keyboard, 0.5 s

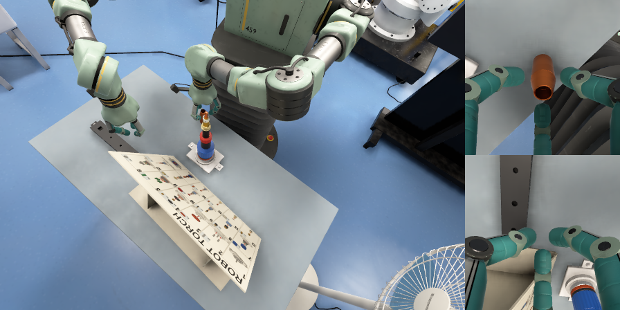R -241 614 355, 0 100 1, 87 0 50, 16, tips 0 -16 147, 14 8 146, -14 8 147. L -30 676 489, 1 100 1, -51 0 86, 41, tips 0 28 146, 25 -14 146, -25 -14 146. Base. Camera 744, 11 90 42, 99 -12 0

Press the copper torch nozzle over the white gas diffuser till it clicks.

L> d1 f15
